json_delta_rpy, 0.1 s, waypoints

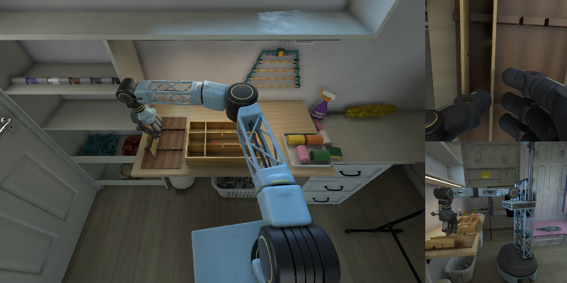R 739 407 111, 6 -12 -99, -15 -98 10, 10, tips 0 -17 176, 30 15 178, 0 16 178, -30 15 179. Base. Camera 15 192 885, 62 -9 -78, -14 -99 0

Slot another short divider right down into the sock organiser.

{"arm": {"position": {"x": -0.7, "y": 3.5, "z": -27.2}, "thumb": {"thumb_x": 0.0, "thumb_y": 0.1, "thumb_z": 0.1}, "index": {"index_x": 0.0, "index_y": 0.3, "index_z": 0.8}, "middle": {"middle_x": 0.0, "middle_y": 0.2, "middle_z": 0.0}, "ring": {"ring_x": 0.0, "ring_y": -0.1, "ring_z": 0.0}}, "base": {"forward": 0.3, "left": 0.0, "turn_left": 0.0}}
